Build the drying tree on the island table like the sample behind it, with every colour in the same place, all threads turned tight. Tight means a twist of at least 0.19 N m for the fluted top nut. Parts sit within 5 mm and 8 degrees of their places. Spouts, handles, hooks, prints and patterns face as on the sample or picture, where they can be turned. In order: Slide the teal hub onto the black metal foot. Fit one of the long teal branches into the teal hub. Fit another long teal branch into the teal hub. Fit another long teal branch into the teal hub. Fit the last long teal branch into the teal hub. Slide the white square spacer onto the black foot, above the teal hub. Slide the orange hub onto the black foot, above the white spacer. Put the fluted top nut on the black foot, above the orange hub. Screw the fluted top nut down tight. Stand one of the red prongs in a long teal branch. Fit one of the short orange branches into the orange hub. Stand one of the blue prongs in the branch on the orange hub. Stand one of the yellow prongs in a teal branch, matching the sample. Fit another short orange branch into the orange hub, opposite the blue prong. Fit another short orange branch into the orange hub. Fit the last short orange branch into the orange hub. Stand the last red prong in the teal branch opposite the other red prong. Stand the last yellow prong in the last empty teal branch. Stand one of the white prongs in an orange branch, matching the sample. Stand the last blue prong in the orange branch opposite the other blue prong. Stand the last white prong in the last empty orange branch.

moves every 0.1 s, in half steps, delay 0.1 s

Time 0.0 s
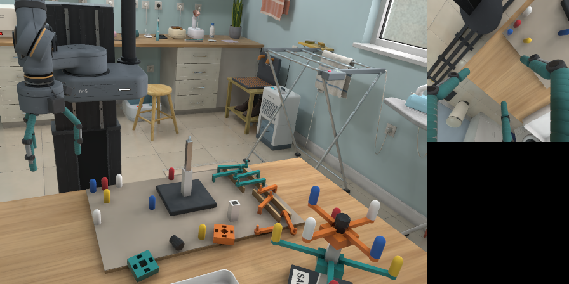C525 R405617455500600500591500542128e390495486

hold
R509502495
R522506485500500500497
R542516469500496500500
R565526452500490500489
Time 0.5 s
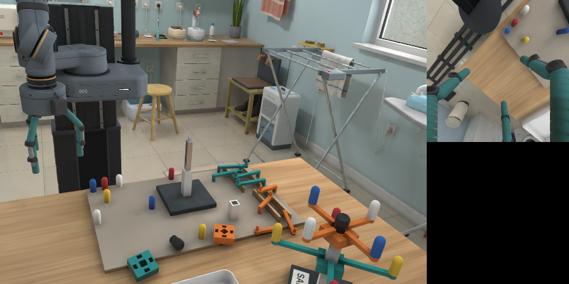C525 R409619452500600500590500543125e394497482

R581532443501482501500
R585534442501474501486
R585534442500468500500
R584532440501466499486
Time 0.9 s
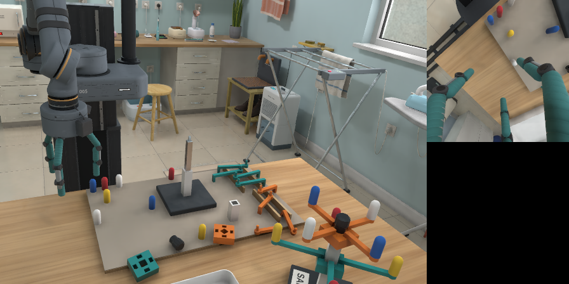C525 R428626439499600502581500559107e408507470

R585532439501468499500
R585534439501468499487
R584536440500466500500
R584534440500466500487
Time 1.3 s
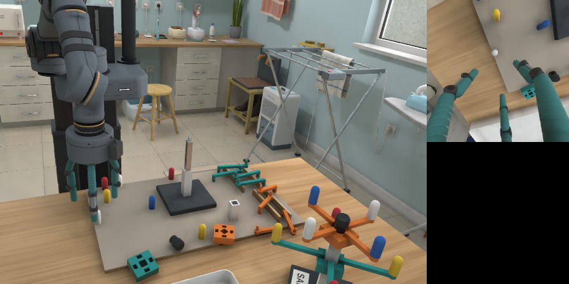C525 R444633428499600504566498575092e420516461

R585534439500466497500
R585536439500468497492
R581536443500472497500
R577534447499482499500
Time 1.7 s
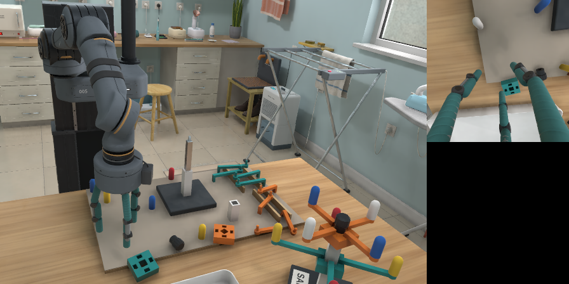C525 R465641413498600506544495590080e438537451

R562530455499490499500
R545526466
R523518478497498500500
R509508492
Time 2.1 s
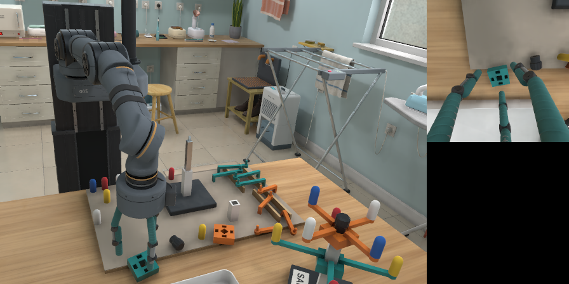C525 R474647407498600506539495592080e446550449

hold
hold
hold
R501502499
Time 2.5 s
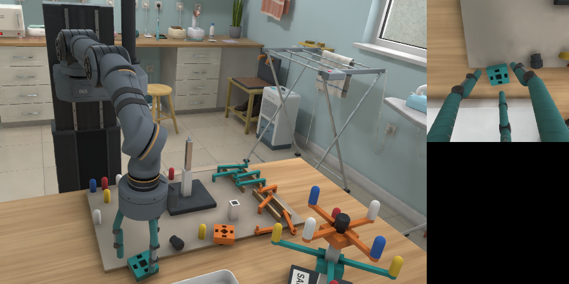C525 R475647406498600505539496592080e447552449

R500514500499500499500
R500526500497500497500
R499532501
R499530501
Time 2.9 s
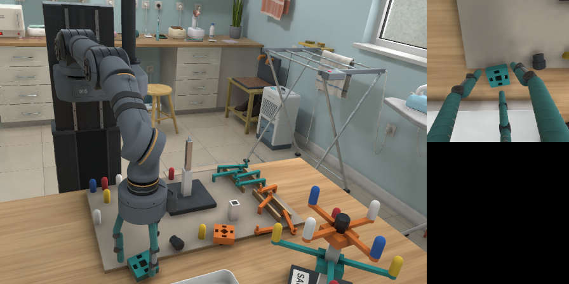C525 R475652406499600504539496592080e447554449

R500518500
hold
R500500500
R500500500500500500478
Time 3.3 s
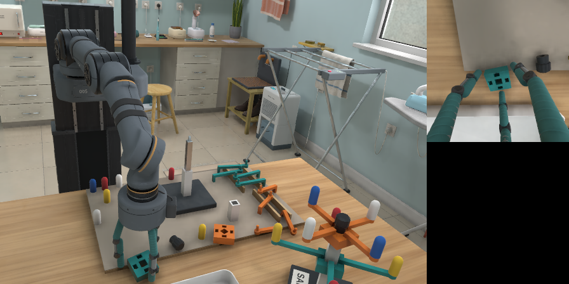C525 R475654406499600504539497592080e447556448

hold
hold
hold
hold
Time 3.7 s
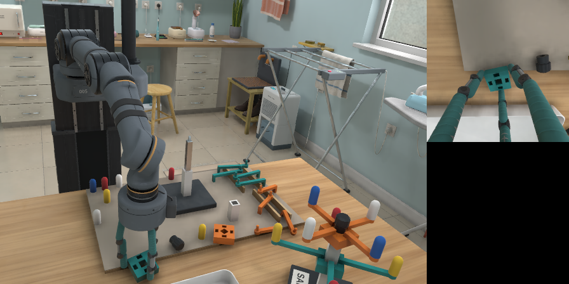C525 R475654406499600504539497592065e447556448

hold
hold
R500500500500500500492
R500498500
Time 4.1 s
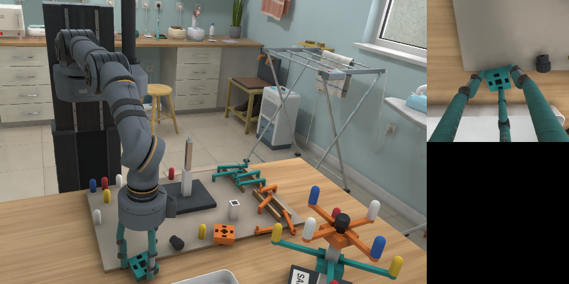C525 R475654406499600504539497592064e447556448

R500484500
R498466504
R488450522
R479442545e470418520
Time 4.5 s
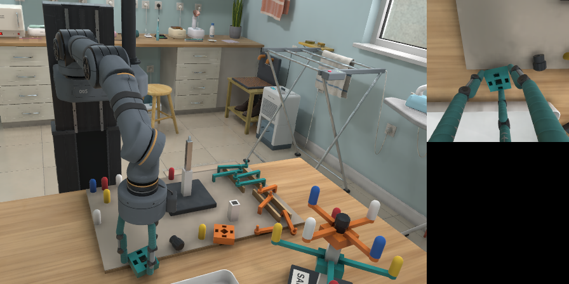C525 R475649407499600504539497592064e446552449

R471438560
R470440564
R477454552
R485470534
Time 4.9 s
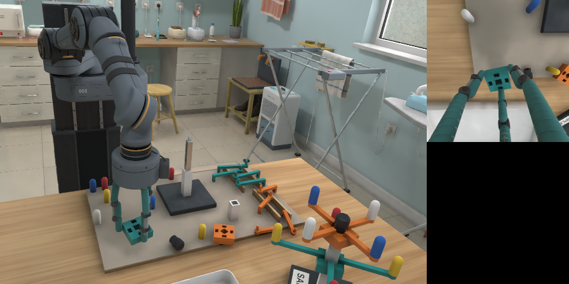C525 R468635420500600503539497592064e438530457

R494488517
R498498504
hold
hold
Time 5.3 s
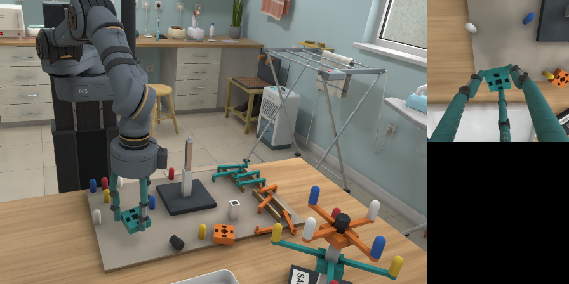C525 R468634422499600504539496592064e437528458

hold
B500506500
B500515500
B500526500
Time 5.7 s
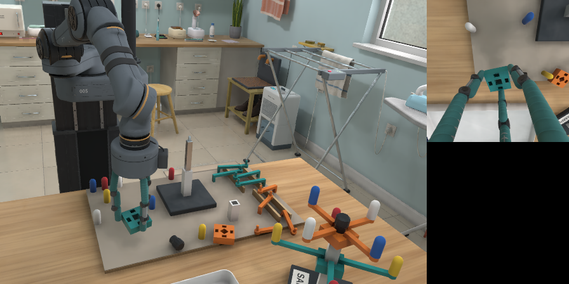C525 R469634423500600504539496592064e440528459

B500537500
B500546500
B500553500
B500558500
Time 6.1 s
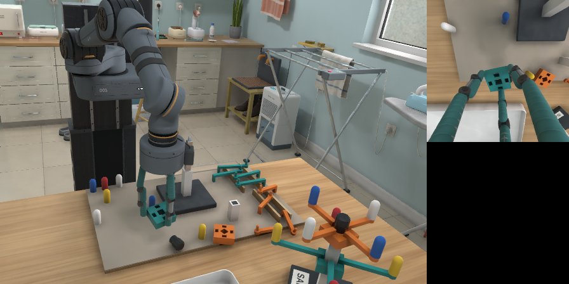C525 R487634431499600504539496592064e457528467

B500563500
B500565500
B499567500
B499565500
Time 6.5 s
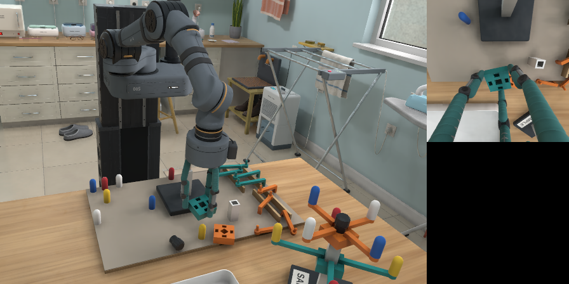C525 R513634444499600504539496592064e483528479

B500562500
B500557500
B500550499
B500542499
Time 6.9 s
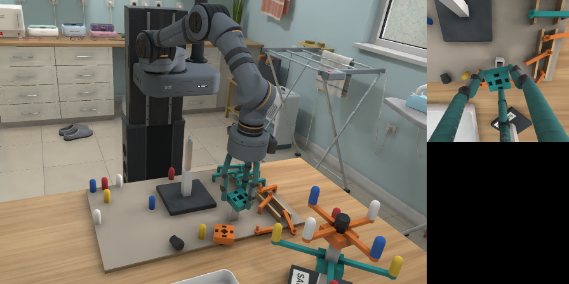C525 R537634454499600504539497592064e506528490

B500533500
B500524500
B500513500
hold
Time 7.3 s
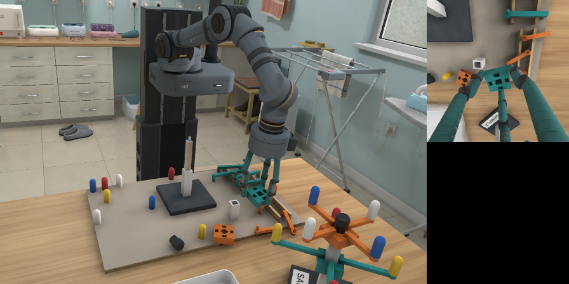C525 R546634459499600504539497592064e515528494

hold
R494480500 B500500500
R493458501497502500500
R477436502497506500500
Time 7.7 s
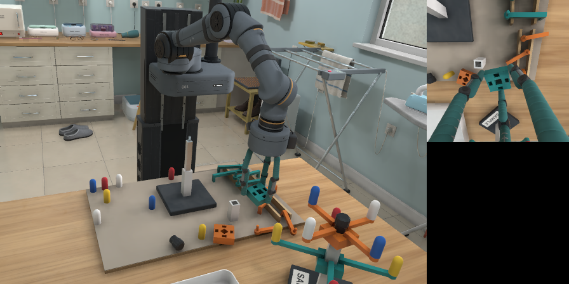C525 R546631458500600504539497592064e515527494

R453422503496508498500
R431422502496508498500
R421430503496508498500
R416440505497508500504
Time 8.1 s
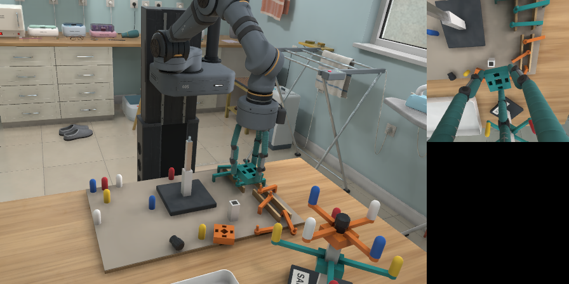C525 R532613459501600499545500589063e502511502

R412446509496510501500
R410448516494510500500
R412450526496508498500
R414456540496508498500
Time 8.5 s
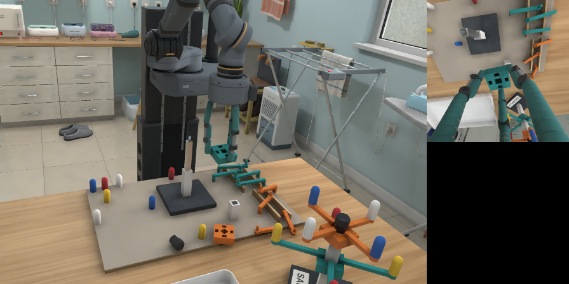C525 R513601463502600494551504586063e485499512

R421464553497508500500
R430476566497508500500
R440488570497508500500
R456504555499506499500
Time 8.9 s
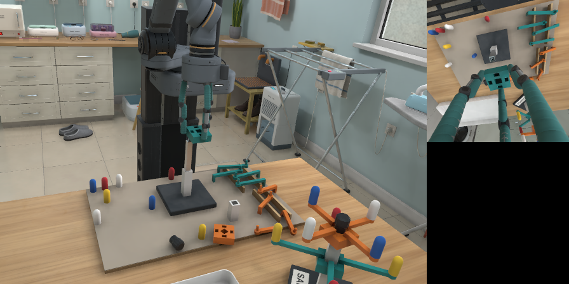C525 R497596476503599490556507582063e472491527

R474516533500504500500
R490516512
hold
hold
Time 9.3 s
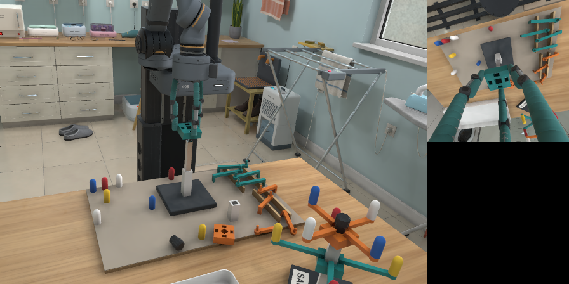C525 R494598480503599490558507581063e469490530

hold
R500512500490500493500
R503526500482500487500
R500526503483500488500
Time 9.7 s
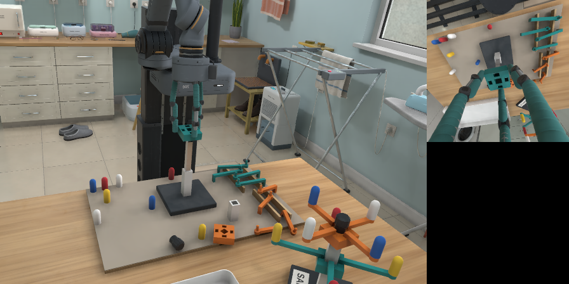C525 R494601480507598483558510581063e468489532

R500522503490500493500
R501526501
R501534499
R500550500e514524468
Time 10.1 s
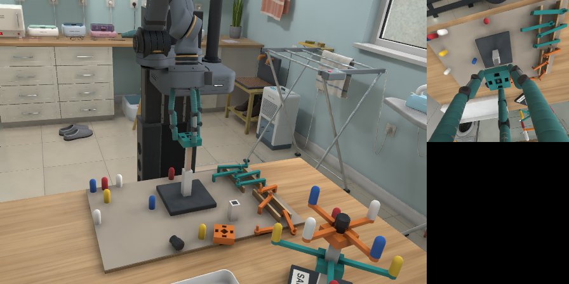C525 R494606481511597479558511580063e467490531

R499564501e518534458
R499572501
R500570500
R500556500
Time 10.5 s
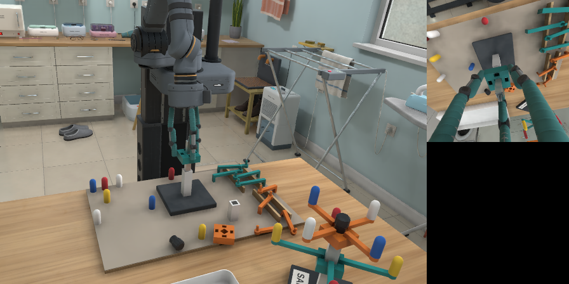C525 R494622480511597479558511580063e473498520

R499536501
R500518503
hold
hold
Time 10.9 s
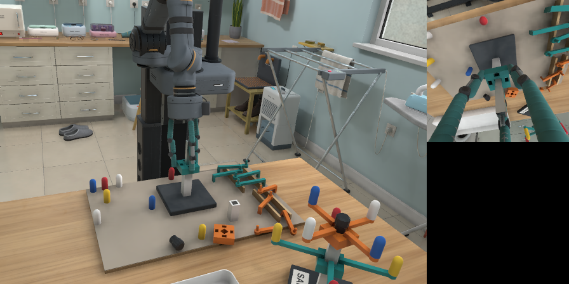C525 R494627481511597479558511580063e474502518

hold
R500500500499500501513
hold
R499500501500500500500
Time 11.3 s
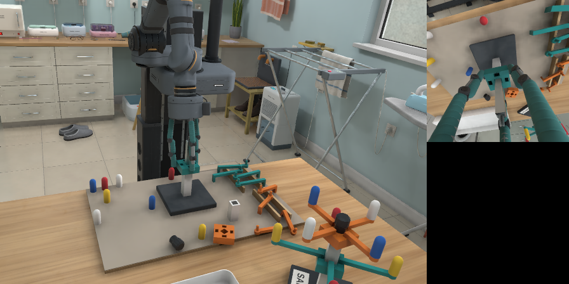C525 R494627481510597478558512580071e473503519

hold
hold
hold
R500488500e504488496
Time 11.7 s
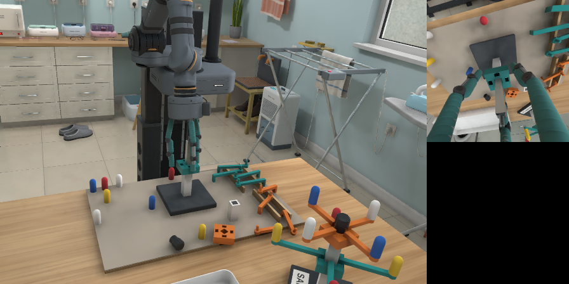C525 R494627481510597479558511580076e473503519

R500470500e501470504
R503456497e489466524
R501444499
R499436501
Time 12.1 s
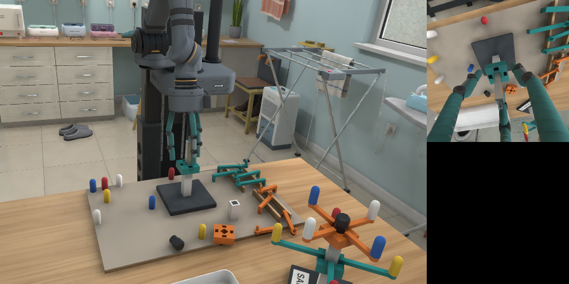C525 R494620480510597479558512580076e473498521

R499436501
R501438499
R501438499
R500436500
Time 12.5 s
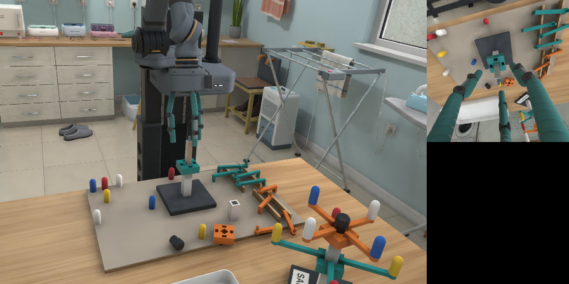C525 R494606481510597479558511580076e468491530

R500436500
R513452505501500501497
R534482512
R556514519504500502491
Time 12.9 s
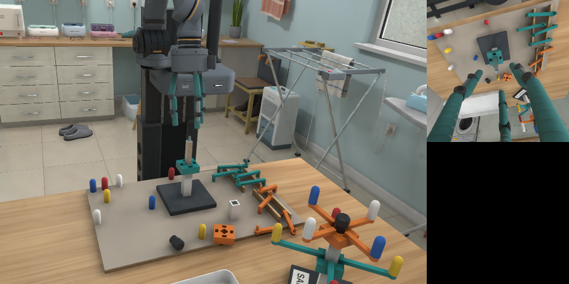C525 R496594482510597479558511580073e464488538

R570542528508500503500
R578558531508500503488
R578564531507500504500
R577564532508500503487
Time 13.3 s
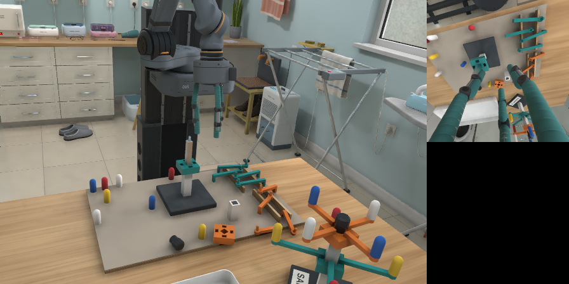C525 R514605489507599485558508581057e480491530

R575564533508500503500
R577562532508500503488
R577562532508500503500e584544476
R577562532508500503488e581548481
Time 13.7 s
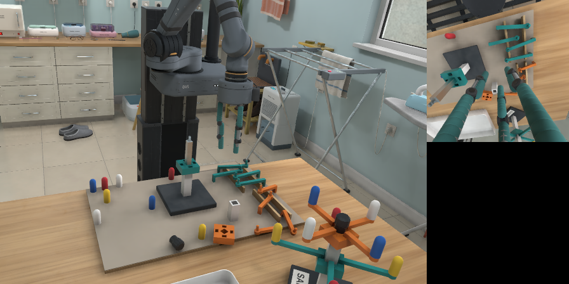C525 R531620496503600492558505581042e500499523

R575562531510498502500
R575564531510498502488
R573564528507500502500
R560556523504500502500
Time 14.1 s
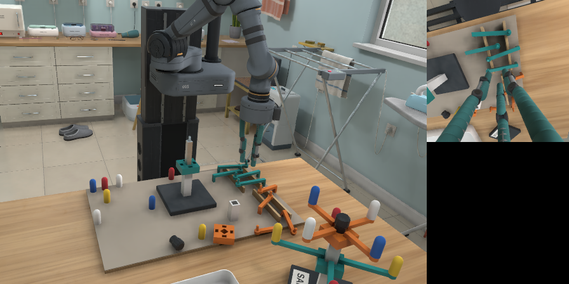C525 R545632502501600498557501582027e514508520

R541542517
R520526509
R507510502500500497500
hold
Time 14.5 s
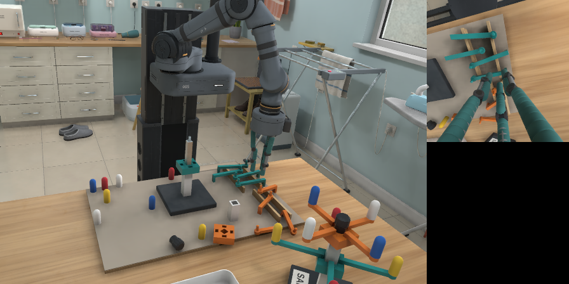C525 R553640505500600499558500582027e526516519

R500498500
hold
hold
R500518500
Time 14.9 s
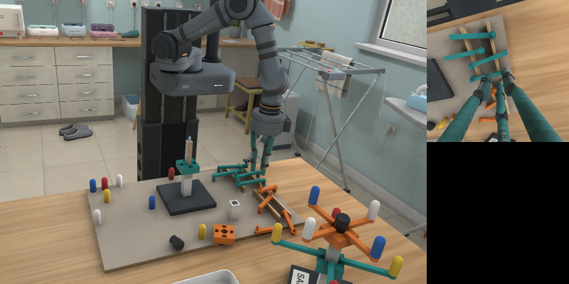C525 R553640505500600500558500582027e525516519

R501534501
R503542500
R503538500
R500522500
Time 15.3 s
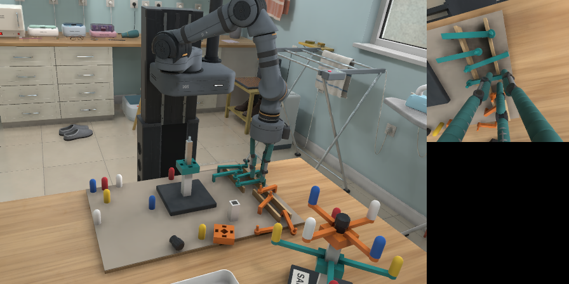C525 R553648505500600500557500582027e529522518

R500506500
hold
R499500501501500499483
R500500500
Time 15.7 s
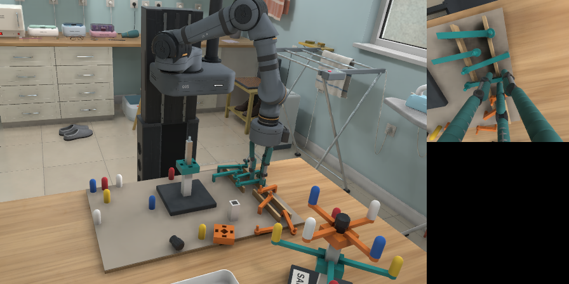C525 R553649505501600500558500582027e529523517

hold
hold
hold
hold
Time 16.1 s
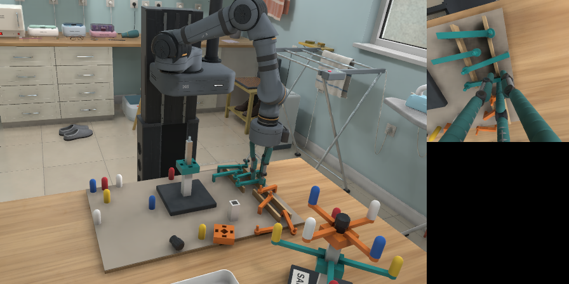C525 R553649505501600500557499582019e529523517

hold
hold
R500498500
R497484500
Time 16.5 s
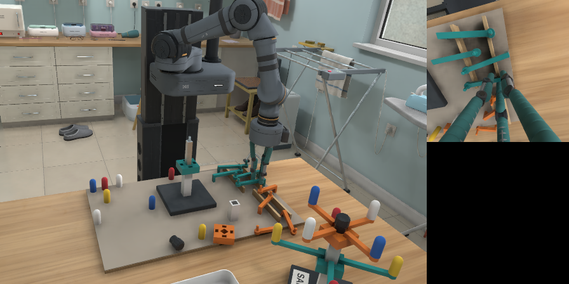C525 R553649505501600500557499582018e529523517

R492470500
R470460495499504501500
R449458490499510501500
R445462491500520500500
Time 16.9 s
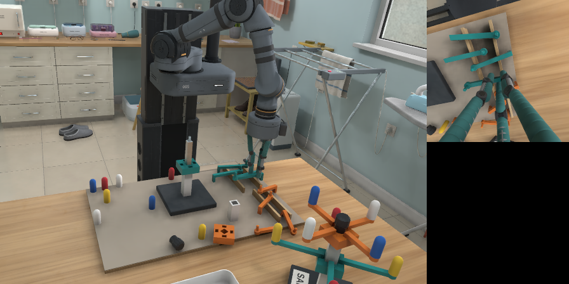C525 R547641504501600499560500580018e522515518

R449470493500530500500
R454474492500536500500
R454474492500538500500
R454474492500538500500
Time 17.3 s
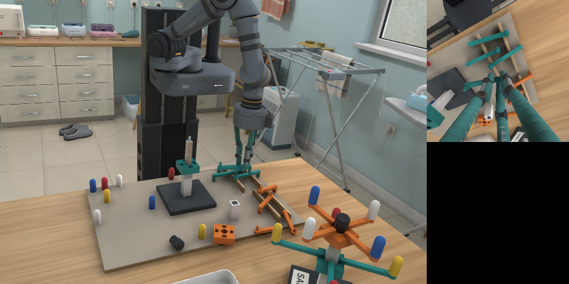C525 R538635502502600499576499565018e514510518

R454474492500538500500
R454474492500538500500
R454474492500538500500
R452474493500538500500
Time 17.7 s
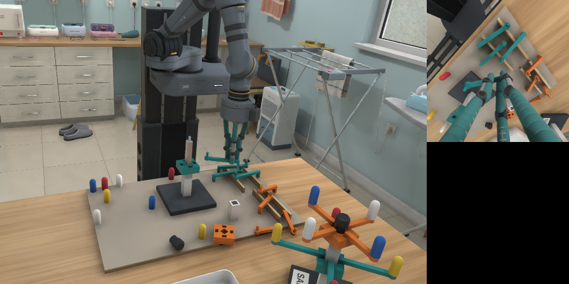C525 R526629500502600498593499536018e502504519

R454474492500536500500
R454474492500538500500
R454476492500538500500
R454476492499538499500e453484514
